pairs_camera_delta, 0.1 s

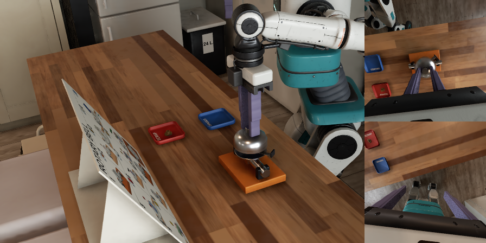R 153 -374 1522, 9 86 50, 7 -51 86, 128. L 161 13 1094, 10 86 50, 37 44 -82, 30. Base. Camera 1616, -9 -86 -50

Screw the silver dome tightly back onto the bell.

R: position x=+0 y=+0 z=+0 | L: position x=+0 y=-1 z=-1 rotation rx=-0.7 ry=-9.9 rz=-5.3 grip=+5 | base forward=+0 left=+0 turn_left=+0.0
